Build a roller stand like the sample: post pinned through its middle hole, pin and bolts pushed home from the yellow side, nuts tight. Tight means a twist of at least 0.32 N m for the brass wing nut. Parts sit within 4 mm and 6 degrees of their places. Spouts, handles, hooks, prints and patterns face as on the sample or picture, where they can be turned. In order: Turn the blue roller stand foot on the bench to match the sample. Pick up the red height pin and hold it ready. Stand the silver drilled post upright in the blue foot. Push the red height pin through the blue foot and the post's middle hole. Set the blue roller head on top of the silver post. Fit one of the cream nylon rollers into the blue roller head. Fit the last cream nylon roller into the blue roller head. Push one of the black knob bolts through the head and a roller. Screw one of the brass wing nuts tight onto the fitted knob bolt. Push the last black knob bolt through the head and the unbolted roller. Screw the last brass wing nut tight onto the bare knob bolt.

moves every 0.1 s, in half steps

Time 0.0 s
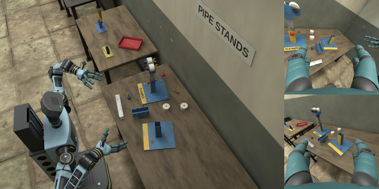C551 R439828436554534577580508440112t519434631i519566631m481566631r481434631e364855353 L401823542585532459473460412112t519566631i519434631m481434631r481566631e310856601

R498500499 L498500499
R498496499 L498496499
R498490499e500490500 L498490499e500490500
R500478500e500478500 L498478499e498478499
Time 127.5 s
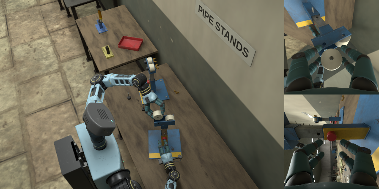C551 R503877450477501597500600499041t518471631i519528631m481529631r481472631e489859327 L500823471543569443586450504043t518529631i519470631m481469631r481531631e410813528

hold
Li500505500
hold
hold
L501498492
Li500503500
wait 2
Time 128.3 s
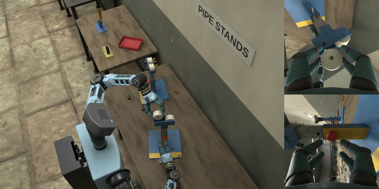C551 R503877450477501597500600499041t518471631i519528631m481529631r481472631e489859327 L500822471544569443586450505042t518529631i519471631m481469631r481531631e410813528

hold
Li500502500
hold
hold
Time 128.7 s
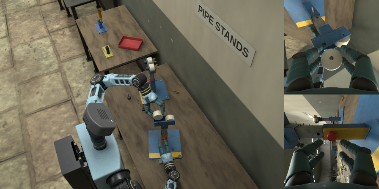C551 R503877450477501597500600499041t518471631i519528631m481529631r481472631e489859327 L500822471544569443586450505042t518529631i519471631m481469631r481531631e410813528

hold
Li500501500
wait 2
L501502492
L501504490497502501500
L501508490496502501500i500501501
L502512488i500500501
L502514488i500499501
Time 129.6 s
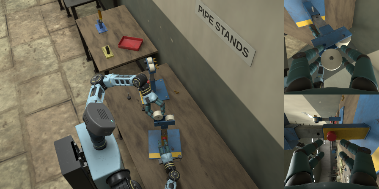C551 R503877451477501597500600499041t518471631i519528631m481529631r481472631e489859327 L500824471543569441587450504040t518529631i519473631m481469631r481531631e410813528

L502514488i500498501
L500512487i500496501
L500510487
Li500495502
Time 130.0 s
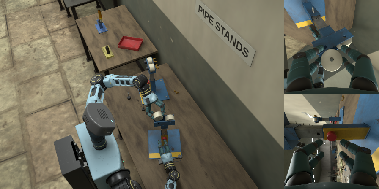C551 R503877450477501597500600499041t518471631i519528631m481529631r481472631e489859327 L500825471543569442586450504040t518529631i519474630m481469631r481531631e410813528

Li500494502
Li500494502
Li500493502
hold
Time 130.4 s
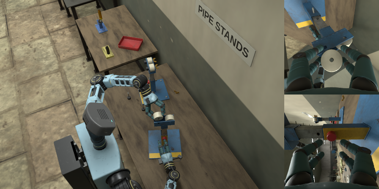C551 R503877450477501597500600499041t518471631i519528631m481529631r481472631e489859327 L500825471543569442586450504041t518529631i519472631m481469631r481531631e410813528

Li500493502
hold
Li500494501
hold
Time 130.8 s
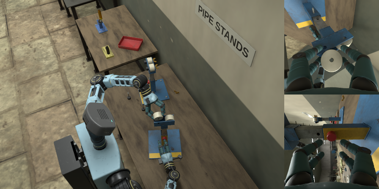C551 R503877451477501597500600499041t518471631i519528631m481529631r481472631e489859327 L500825471543569442586450504043t518529631i519470631m481469631r481531631e410813528

hold
hold
hold
hold
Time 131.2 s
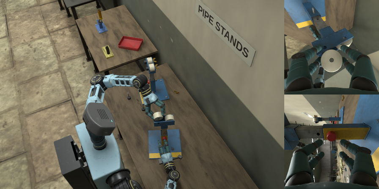C551 R503877450477501597500600499041t518471631i519528631m481529631r481472631e489859327 L500825471543569442586450504045t518529631i519469631m481469631r481531631e410814528

Li500497501
Li500498501
hold
hold
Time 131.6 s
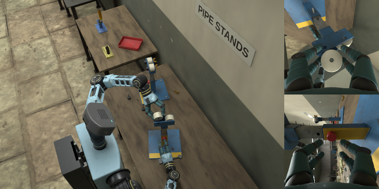C551 R503877450477501597500600499041t518471631i519528631m481529631r481472631e489859327 L500825471543569442586450504045t518529631i519468631m481469631r481531631e410814528

Li500499501
hold
hold
Li500500501
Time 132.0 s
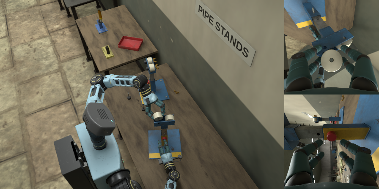C551 R503877450477501597500600499041t518471631i519528631m481529631r481472631e489859327 L500825471543569442586450504045t518529631i519468631m481469631r481531631e410814528

hold
Li500501500
hold
Lr500460484
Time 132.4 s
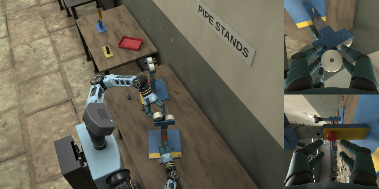C551 R503877450477501597500600499041t518471631i519528631m481529631r481472631e489859327 L500825471543569442586450504045t518529631i519469631m481469631r481531631e410814528

hold
Li500502500
L500500487
L500494487
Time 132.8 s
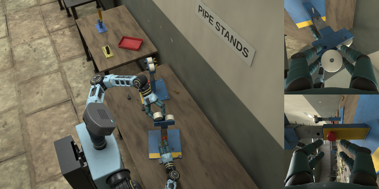C551 R503877450477501597500600499041t518471631i519528631m481529631r481472631e489859327 L500825471543569442586450504045t518529631i519469631m481469631r481531631e410814528

L500486487i500503501
L500480487
L500480489
Li500503500
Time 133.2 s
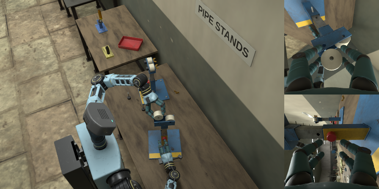C551 R503877451477501597500600499041t518471631i519528631m481529631r481472631e489859327 L500823471543569442586450504044t518529631i519470632m481469631r481531631e411813528

Li500503500
hold
L500498489
hold
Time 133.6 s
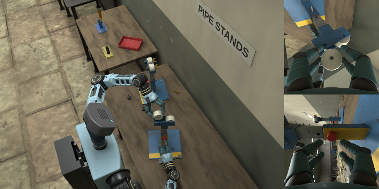C551 R503877450477501597500600499041t518471631i519528631m481529631r481472631e489859327 L500822471543569441586450504041t518529631i519473631m481469631r481531631e411813528

Li500499500
hold
Li500498500
hold
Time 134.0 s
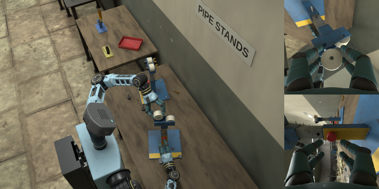C551 R503877450477501597500600499041t518471631i519528631m481529631r481472631e489859327 L500822471543569441586450504042t518529631i519471631m481469631r481531631e411813528

hold
Li500499501
Li500499501
hold
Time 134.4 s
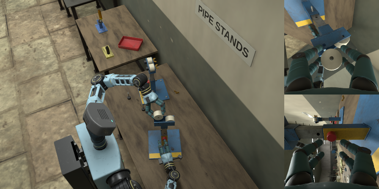C551 R503877450477501597500600499041t518471631i519528631m481529631r481472631e489859327 L500822471543569441586450504043t518529631i519470631m481469631r481531631e411813528

hold
hold
hold
hold
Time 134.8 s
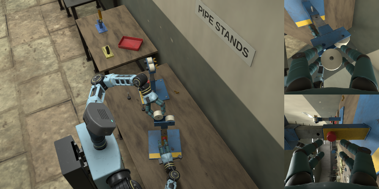C551 R503877450477501597500600499041t518471631i519528631m481529631r481472631e489859327 L500823471543569441586450504044t518529631i519470631m481469631r481531631e411813528

hold
hold
hold
Li500501500
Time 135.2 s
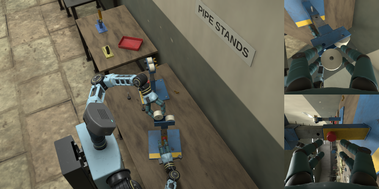C551 R503877450477501597500600499041t518471631i519528631m481529631r481472631e489859327 L500823471543569441586450504044t518529631i519469631m481469631r481531631e411813528

hold
hold
hold
hold
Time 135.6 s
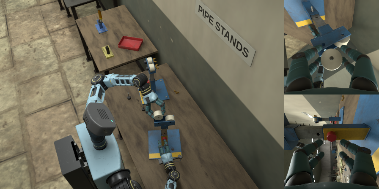C551 R503877450477501597500600499041t518471631i519528631m481529631r481472631e489859327 L500823471543569441586450504044t518529631i519469631m481469631r481531631e411813528

Li500502500
hold
hold
hold
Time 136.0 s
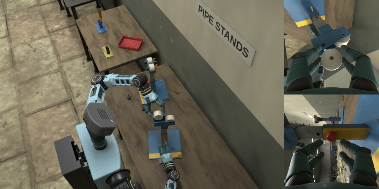C551 R503877450477501597500600499041t518471631i519528631m481529631r481472631e489859327 L500823471543569441586450504044t518529631i519469631m481469631r481531631e411813528

hold
hold
Li500503500
hold
hold
hold
hold
Li500503500
hold
hold
hold
hold
Li500503500
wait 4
Li500504500
hold
hold
hold
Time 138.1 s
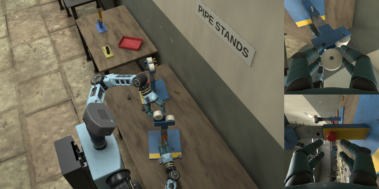C551 R503877450477501597500600499041t518471631i519528631m481529631r481472631e489859327 L500823471543569441586450504043t518529631i519471631m481469631r481531631e411813528

hold
hold
Li500502499
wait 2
Li500502500
hold
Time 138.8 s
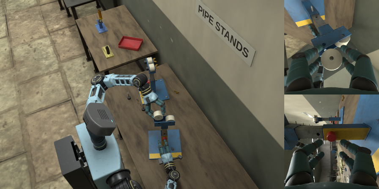C551 R503877450477501597500600499041t518471631i519528631m481529631r481472631e489859327 L500823471543569441586450504042t518529631i519471630m481469631r481531631e411813528

hold
Li500501501
hold
hold
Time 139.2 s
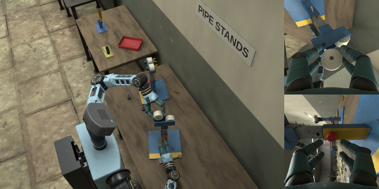C551 R503877450477501597500600499041t518471631i519528631m481529631r481472631e489859327 L500823471543569441586450504043t518529631i519470631m481469631r481531631e411813528

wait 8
Li500503500
hold
hold
hold
hold
hold
Li500503499
hold
hold
L499496497
L499494502i500502500
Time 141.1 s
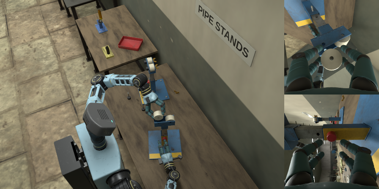C551 R503877450477501597500600499041t518471631i519528631m481529631r481472631e489859327 L500822471543569441586450504042t518529631i519471631m481469631r481531631e411813528

hold
L499496502
hold
Li500500501
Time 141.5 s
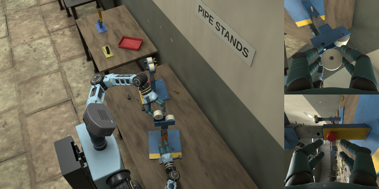C551 R503877450477501597500600499041t518471631i519528631m481529631r481472631e489859327 L501822471543568441586450505041t518529631i519472631m481469631r481531631e410813528

hold
Li500499500
Lt500514501i500492501m500501500r500499500
hold
Lt500514500i500492501
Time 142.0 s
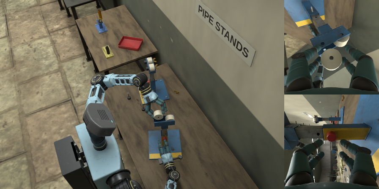C551 R503877450477501597500600499041t518471631i519528631m481529631r481472631e489859327 L501822471543568441586450505059t518541632i519466632m481467632r481533632e410813528

Lt500514499i500492501
Lt500512499i500492500
Lt500509499i500492500r500498500
Lt500507500i500492500m500503500
